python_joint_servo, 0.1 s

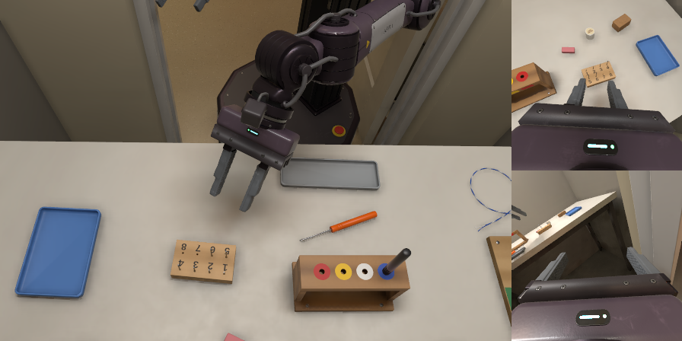R joints -21 42 -57 104 38 13 -138, 337 -85 9, 87 45 -20, 37 -86 -34, 110. L joints -1 19 19 106 -23 -65 37, 555 446 136, 63 29 -72, 43 -91 0, 40. Torso joints 772. Camera 715 679 721, -32 -37 -87, -81 59 5
right.servo_j([-0.374, 0.739, -0.999, 1.814, 0.672, 0.227, -2.413])
right.gripper.move(0.110)
left.servo_j([-0.017, 0.329, 0.335, 1.852, -0.400, -1.139, 0.654])
left.gripper.move(0.040)
torso.move(0.772)

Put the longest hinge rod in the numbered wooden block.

finish()
